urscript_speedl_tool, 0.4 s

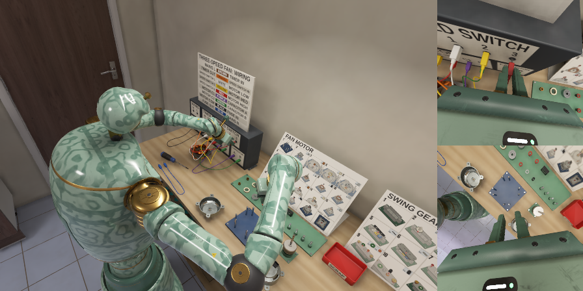R 193 645 552, -3 96 29, 100 0 10, 22. L 98 773 1053, 54 74 41, 62 -1 -79, 11. Base. Camera 932, 2 60 80, 100 -4 0

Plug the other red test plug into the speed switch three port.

speedl(in_tool([0.000, 0.000, 0.000, 0.00, 0.00, 0.00]), a=5) # right
rq_move(205) # right
speedl(in_tool([0.009, -0.001, 0.010, 0.00, 0.00, 0.00]), a=5) # left
rq_move(255) # left
set_base([0.000, 0.000, 0.000])
